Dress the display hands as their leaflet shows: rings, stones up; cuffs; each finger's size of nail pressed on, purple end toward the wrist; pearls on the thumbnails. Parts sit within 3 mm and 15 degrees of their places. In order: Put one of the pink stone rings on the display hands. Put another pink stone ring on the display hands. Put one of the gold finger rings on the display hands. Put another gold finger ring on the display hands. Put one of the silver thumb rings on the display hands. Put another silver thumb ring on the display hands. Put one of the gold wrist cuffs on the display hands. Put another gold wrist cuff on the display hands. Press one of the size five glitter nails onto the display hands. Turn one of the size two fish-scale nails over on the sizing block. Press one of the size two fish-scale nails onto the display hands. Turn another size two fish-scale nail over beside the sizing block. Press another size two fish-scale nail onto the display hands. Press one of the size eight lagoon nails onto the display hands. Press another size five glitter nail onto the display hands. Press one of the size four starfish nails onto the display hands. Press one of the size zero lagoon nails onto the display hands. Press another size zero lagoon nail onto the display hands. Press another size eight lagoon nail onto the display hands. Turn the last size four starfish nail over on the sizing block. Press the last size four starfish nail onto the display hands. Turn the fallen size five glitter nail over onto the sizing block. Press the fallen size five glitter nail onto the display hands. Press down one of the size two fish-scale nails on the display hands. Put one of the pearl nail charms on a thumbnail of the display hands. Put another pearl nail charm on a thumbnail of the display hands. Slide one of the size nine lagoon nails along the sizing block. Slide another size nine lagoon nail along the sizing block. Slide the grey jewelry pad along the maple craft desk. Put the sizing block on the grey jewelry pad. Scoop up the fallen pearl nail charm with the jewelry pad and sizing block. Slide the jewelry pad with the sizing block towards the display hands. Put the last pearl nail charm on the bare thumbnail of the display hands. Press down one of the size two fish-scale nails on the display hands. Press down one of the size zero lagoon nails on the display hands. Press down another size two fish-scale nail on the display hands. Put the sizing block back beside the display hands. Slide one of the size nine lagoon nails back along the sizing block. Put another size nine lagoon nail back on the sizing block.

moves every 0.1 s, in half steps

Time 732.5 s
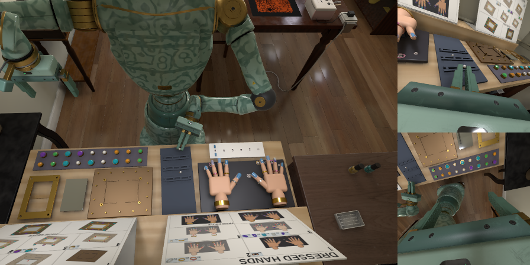C562 R400641353501600500400501494110e342610390 L488720345466521409406492533007e566671377

L500518500489504480500e496512508
L500512502496502492500
hold
hold
L500500500
L500500500500500498500
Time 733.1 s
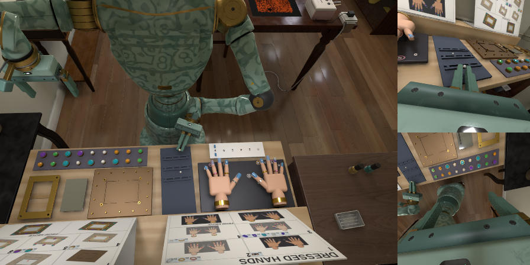C562 R400641353501600500400501494110e342610390 L488723345466520408406499535007e565672378

hold
hold
hold
L500502500
L500504500
L500504502
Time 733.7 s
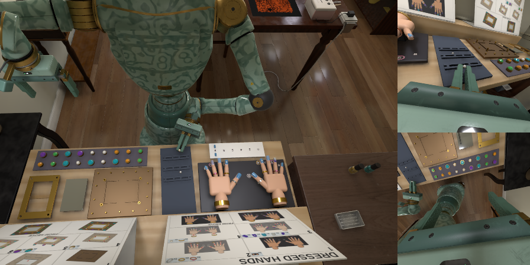C562 R400641353501600500400501494110e342610390 L488723345466520408406500535007e565673378

L502504502
hold
hold
L500500500
L500500500500500500505
hold
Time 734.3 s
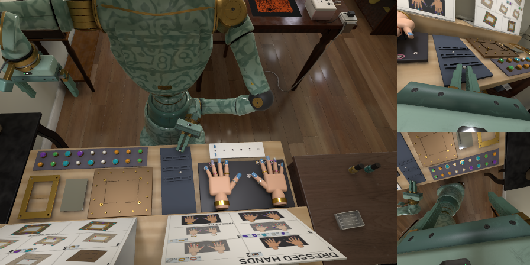C562 R400641353501600500400501494110e342610390 L488724345466521408406500535012e565673378

hold
hold
hold
hold
hold
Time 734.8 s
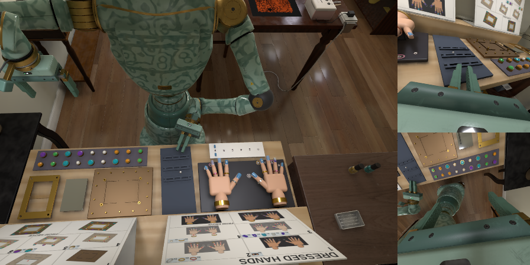C562 R400641353501600500400501494110e342610390 L488724345466521408406500535012e565673378

hold
hold
hold
hold
hold
